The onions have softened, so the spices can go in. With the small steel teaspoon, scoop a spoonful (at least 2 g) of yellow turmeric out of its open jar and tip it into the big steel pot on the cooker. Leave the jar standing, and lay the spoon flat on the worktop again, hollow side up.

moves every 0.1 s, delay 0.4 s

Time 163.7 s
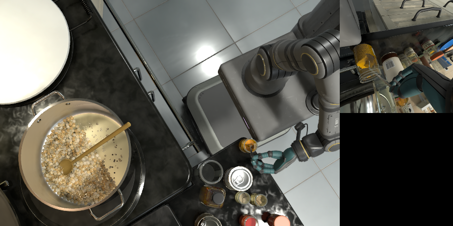C579 R563773265401504513491556418000t512535604i518544604m503544605e585691318

R502493493511492499500
R502495491514491498500
R502497491515491498500
R502498491516491498500
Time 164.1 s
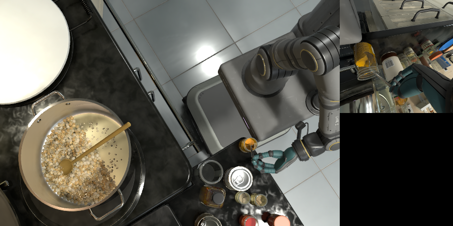C579 R563772265401504511493557418000t512535604i518544604m503544605e584691320

R503499491516491498500
R503498492516491498500
R503497493515491498500
R503497493516492498500
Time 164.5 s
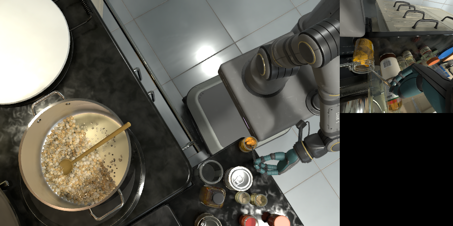C579 R564770262400505502502568427000t512535604i518544604m503544605e583690324

R503498493516493499500
R502499493517495501500
R502501493518497502500
R501502493518498503500t502519492
